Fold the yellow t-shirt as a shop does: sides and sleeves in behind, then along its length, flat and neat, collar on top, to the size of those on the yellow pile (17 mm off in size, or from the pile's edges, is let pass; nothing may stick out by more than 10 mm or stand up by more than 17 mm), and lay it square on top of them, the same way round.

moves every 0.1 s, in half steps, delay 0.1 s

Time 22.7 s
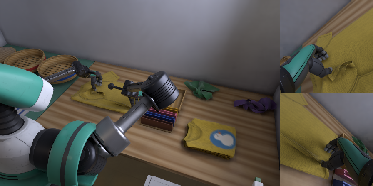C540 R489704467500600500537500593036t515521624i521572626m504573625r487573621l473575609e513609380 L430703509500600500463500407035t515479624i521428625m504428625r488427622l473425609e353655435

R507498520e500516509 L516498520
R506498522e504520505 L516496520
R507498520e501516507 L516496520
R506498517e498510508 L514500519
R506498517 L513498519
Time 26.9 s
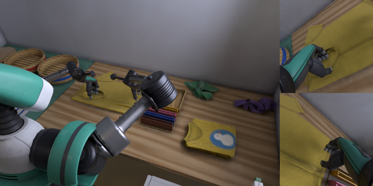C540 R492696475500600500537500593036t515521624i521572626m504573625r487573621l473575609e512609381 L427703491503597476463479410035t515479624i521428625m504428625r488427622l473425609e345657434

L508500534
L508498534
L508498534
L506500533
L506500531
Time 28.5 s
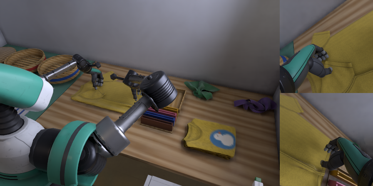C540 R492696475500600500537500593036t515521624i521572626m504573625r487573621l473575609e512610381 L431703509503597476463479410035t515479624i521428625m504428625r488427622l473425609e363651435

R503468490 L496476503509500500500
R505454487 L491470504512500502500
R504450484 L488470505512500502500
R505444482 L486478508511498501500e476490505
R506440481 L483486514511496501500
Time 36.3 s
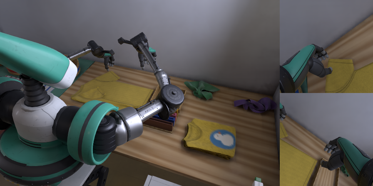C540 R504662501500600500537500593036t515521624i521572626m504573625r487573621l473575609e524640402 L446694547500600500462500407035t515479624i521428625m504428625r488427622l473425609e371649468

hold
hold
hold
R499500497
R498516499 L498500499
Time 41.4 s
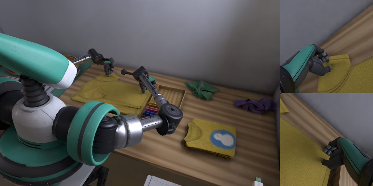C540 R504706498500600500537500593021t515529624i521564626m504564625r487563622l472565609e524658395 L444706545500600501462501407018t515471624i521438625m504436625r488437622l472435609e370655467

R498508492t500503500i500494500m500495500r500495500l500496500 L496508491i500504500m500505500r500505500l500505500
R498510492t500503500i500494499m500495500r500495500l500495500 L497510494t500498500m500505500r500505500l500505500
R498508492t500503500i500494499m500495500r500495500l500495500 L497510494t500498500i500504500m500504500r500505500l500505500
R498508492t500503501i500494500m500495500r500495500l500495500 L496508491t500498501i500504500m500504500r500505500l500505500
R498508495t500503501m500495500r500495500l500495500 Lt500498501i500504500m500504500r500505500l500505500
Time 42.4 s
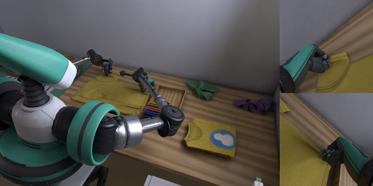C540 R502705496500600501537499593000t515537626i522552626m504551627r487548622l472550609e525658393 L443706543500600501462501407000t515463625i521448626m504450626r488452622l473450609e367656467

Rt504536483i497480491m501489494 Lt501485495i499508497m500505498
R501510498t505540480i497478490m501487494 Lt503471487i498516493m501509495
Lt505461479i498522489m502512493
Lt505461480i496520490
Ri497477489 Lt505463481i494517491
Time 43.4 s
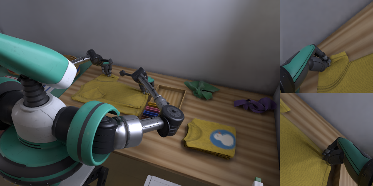C540 R502706496500600501537499593000t514539625i522552626m501550626r487547622l473549609e525658393 L443706543500600501462501407000t515459625i522451625m506450626r488453622l473451609e367656467

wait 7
R501504498 L499498497
R501500498 L498486495
R502494497 L496472491
R500488496 L494464485
R498484495 L491460479
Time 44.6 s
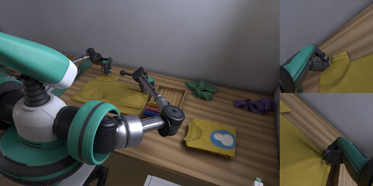C540 R502704495500600500537500593000t514539625i522551626m501550626r487547622l473549609e525658393 L442701541500600501463501407000t516459625i522451625m506450626r488453622l473451609e364655467

R497482494 L490460476
R498484492 L488462473
R498484492 L486464467
R498486492 L484468463
R495486493 L482470458
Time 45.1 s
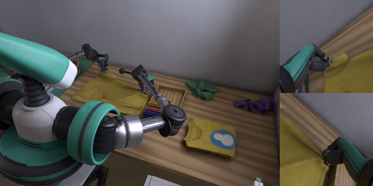C540 R502700493500600500537500593000t514539625i522551626m501550626r487547622l473549609e527656392 L439691533500600501463501407000t516459625i522451625m506450626r488453622l473451609e356653467

R496488491 L483474453
R497490489 L479480452e463492496
R495494488 L478488449497500501500e463494493
R495496488 L478494449e465498492
R495498488 L481502448
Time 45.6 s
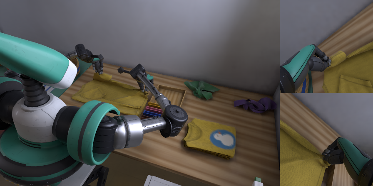C540 R501698491500600500537500593000t514539625i522551626m501550626r487547622l473549609e527656390 L434687521500600501463501407000t516459624i522451625m506450626r488453622l473451609e347652466

R494502490 L480510450
R496504491 L481514453
R496506491 L482520455
R496508491 L485524462
R498510492 L487530465
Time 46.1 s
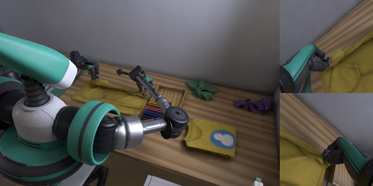C540 R499699488500600500537500593000t514539625i522551626m501550626r487547622l473549609e528656389 L429690509500600501463501407000t515459624i522450625m506450626r488453622l473451609e339654462

R497512494 L489532471
R497514494 L489532475
R498514495 L491534479
R499512497 L494532483
R499510497 L495530488
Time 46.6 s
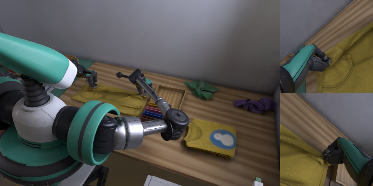C540 R499702487500600500537500593000t514539625i522551626m501550626r487547622l473549609e528658387 L427699502500600500463500407000t515459624i522451625m506450626r488453622l473451609e334657459

R498510499 L498526492
R498506499 L498518495
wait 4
R500502500
hold
R500502500
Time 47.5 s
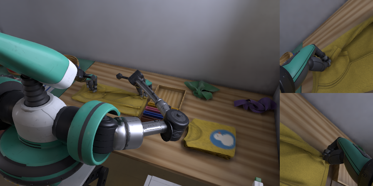C540 R499704486500600500537500593000t514539625i522551626m501550626r487547622l473549609e528658387 L426703500500600500463500407000t515459624i522451625m506450626r488453622l473451609e333659458

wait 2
R503498506
R506496515
R508494518
R510492519
R510490519
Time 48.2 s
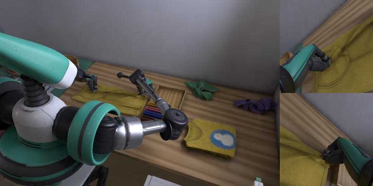C540 R500704489500600500537500593000t514539625i522551626m501550626r487547622l473549609e527658389 L426703500500600500463500407000t515459624i522451625m506450626r488453622l473451609e333659458

R508488518
R508484518e498488512
R506482517e498486512
R505482512504500497500
R502486501508500498500
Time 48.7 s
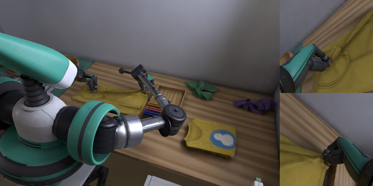C540 R502700494500600500537500593000t514539625i522551626m501550626r487547622l473549609e526656392 L426703500500600500463500407000t515459624i522451625m506450626r488453622l473451609e333658458

R499488493512500495500
R496490491512500495500
R495492488512500495500
R493492484512500495500
R494494483512500495500
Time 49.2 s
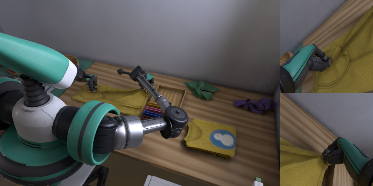C540 R501697493504599509537490592000t514539625i522551626m501550626r487547622l473549609e528656389 L426703500500600500463500407000t515459624i522450625m506450626r488453622l473451609e333658458

R492496482512500495500
R492498482512500495500
R492500482512500495500
R492504482512500495500
R490506481512500495500
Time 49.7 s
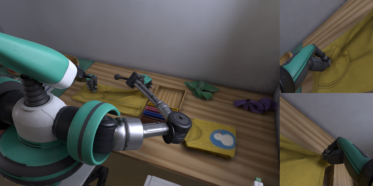C540 R500696489508598521536478590000t514540625i522551626m501550626r487547622l473549609e530658383 L426703500500600500463500407000t515459624i522450625m506450626r488453622l473451609e333658458

R491510479511500497500
R493510480511500497500
R492510482509500496500
R493512484506500497500
R493514487
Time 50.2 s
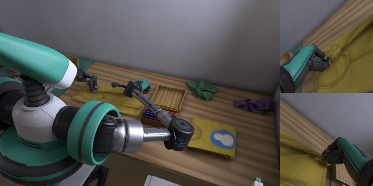C540 R498698484512594530535467588000t514540625i522551626m501550626r487547622l473549609e532660377 L426703500500600500463500407000t515459624i522450625m506450626r488453622l473451609e333658458

R494516490
R496518491
R498518492e502500497
R498512495
hold
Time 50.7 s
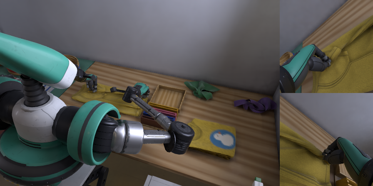C540 R496703481513594532535466587000t514540625i522551626m501550626r487547622l473549609e532662375 L426703500500600500463500407000t515459624i522451625m506450626r488453622l473451609e333658458

hold
hold
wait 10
R499500502496500503500t505532484i498482492m503492495r500503500l499503501 L500498500498500499500t503470485i497516492m498510494r499497500l499497500
R499498502490500506500t503511494i499499498m502505499r500511501l497511501 L502498501494500499500t501491495i498500499m498496498r499489501l498489501e503492504
R500496504484500507500t502489499i500515500m501519501r499520501l498521501 L502498501491498500500t500514500i500484501m499479502r499480500l499478501
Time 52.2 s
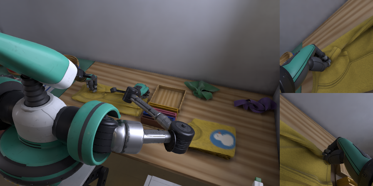C540 R496703481511595530535468588000t514540625i521552626m502551626r487549622l472551610e532661375 L426703500500600499463499407000t514458624i521450625m503450626r487451622l472449609e333659458

R500496504481500510500t501481500i501519500m501519500r500522501l501522499 L503496499491500500500t501522501i500480500m501480500r500479500l501483500
R498496503480500512500t501477501i500519499m501516499r501514499l502514499 L503496499491500500500t501524501i500481499m501484499r501486499l501489499
R498496503479500513500t500488500i500510499r501507499l502506499 L503496502489500499500t500512500r501493500l501493499
R500496504477500512500t500497500i500503500m501503500 L504496500488498498500t500503500i500496500
R499494506477500512500i500499500 L504496500489498499500r500499500
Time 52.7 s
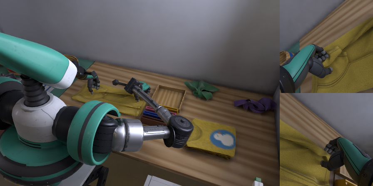C540 R496703482501599512538488592038t515520624i521573625m504573625r488572622l472574609e531659380 L427703500501599490463491407037t515480624i521428625m504428625r488428622l472427609e334657459

R499496506477500512500i500499500 L503496499489500499500t500499500
R498496503477500512500m500499500 L502496501489500499500
R500494504480500512500 L503496502490500497500
R498496503482498511500 L504496500492500498500
R501498503483500509500 L503496499491500500500
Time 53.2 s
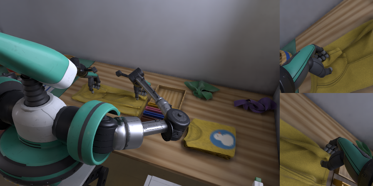C540 R495702482490599491537512592036t515521624i521572625m504572626r488573622l473574609e529657386 L428702500504598480463483409036t515479624i521428625m504428625r488427622l472425609e336657460

R501498503487500507500
R499498502493500505500
L500500500498500499500
hold
R501500498
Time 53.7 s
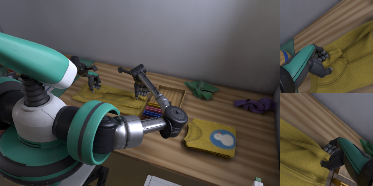C540 R494702482485598484536521591036t515521624i521572625m504572626r488573622l473574609e527657390 L429701500504597476463479409036t515479624i521428625m504428625r488427622l472425609e337657460

L499500497
R498500495 L498500492
R495498488 L494500485
R494498485499500497500 L493500480500498500500
R494500485e507494492 L492500477
R494500483 L492500477
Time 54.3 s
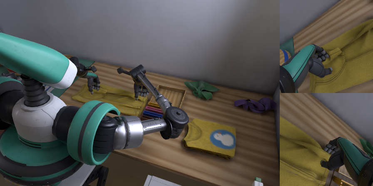C540 R494701480486598484536520591036t515521624i521572625m504572626r488573622l473574609e528657389 L428701497504597476464479409036t515479624i521428625m504427625r488427622l473425609e335657459

R494500483 L490500476499500502500
R492500482 L489500475
R492500482 L489500475
R492500482 L489500475
R492500482 L490500474
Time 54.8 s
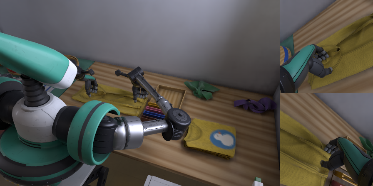C540 R492702476487598484537520591036t515521624i521572625m504572626r488573622l473574609e530656386 L425702491504597476464479409036t515479624i521428625m504427625r488427622l473425609e331657457

R490500481 L488500473
R491500479 L488500473
R493500480 L488500473
R492500482 L489500475
R492500482 L489500475
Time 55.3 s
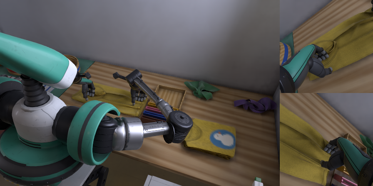C540 R490702471487598484537520591036t515521624i521572625m504572626r488573622l473574609e531656383 L422702483504597476464479409036t515479624i521428625m504427625r488427622l473425609e327657455

R492500482 L489500475
R494500483 L488500477e485488494
R494500483 L489498475
R494498483 L489498478
R493500484 L491500479
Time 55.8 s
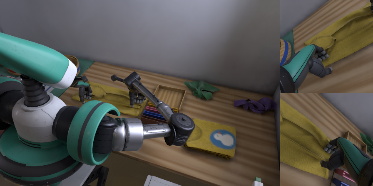C540 R488702466487598484537520591036t515521624i521572625m504572626r488573622l473574609e532656380 L419702477504597477464479409036t515479624i521428625m504427625r488427622l473425609e323655453

R494500485 L490500481
R493500487 L491500483
L497500489
R499498497
L500500500
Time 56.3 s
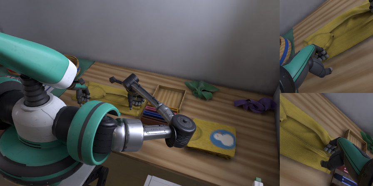C540 R486702463487598484537520591036t515521624i521572625m504572626r488573622l473574609e533656378 L417702473504597476464479409036t515479624i521428625m504427625r488427622l473425609e321654451

hold
R498498499 L499496502
R493484501503494499500 L497486505503506499500
R485468503505488498500 L496474511508512498500
R479462504506484497500 L496468516508514498500
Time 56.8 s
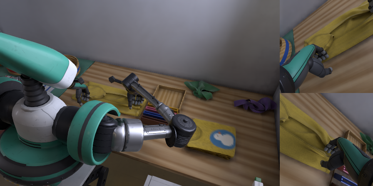C540 R485700463487598484534519592036t515521624i521572625m504572626r488573622l473574609e533656378 L417700473503597478461481410036t515479624i521428625m504427625r488427622l473425609e320653451

R475464504507482495500 L497470517508516498500
R472472505506482497500 L498476520508518498500
R472482505505480498500e500492512 L497482521508520498500
R469488506505476498500e499492511 L498488524506520497500
R467488506504476500500 L499490527505522498500
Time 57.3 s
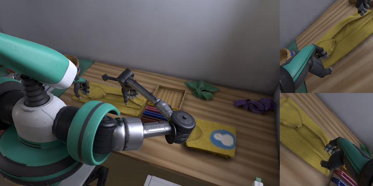C540 R479693464493599488518513598036t515521624i521572625m504572626r488573622l473574609e533654381 L416694479502599485447488416036t515479624i521428625m504427625r488427622l473425609e318650450

R462490506504476500500 L498488529505524498500
R460492505504474500500 L498492529505524498500
R459492507504472500500 L498492531505524498500
R457492508504472500500 L500492532504526497500
R455492507504472500500 L500492532504526497500
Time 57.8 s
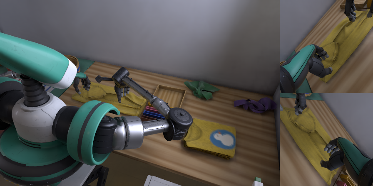C540 R467690466496600491491508599036t515521624i521572625m504572626r488573622l473574609e530655386 L415691488500599489427493432036t515479624i521428625m504427625r488427622l473425609e317648450

R452492508504472500500 L499492534505526498500
R452494508505472498500 L499492534508528498500
R449496508505470498500 L499494534506528497500
R448496510506470501500 L499496534505528498500
R448496510506470501500 L501496535505528498500
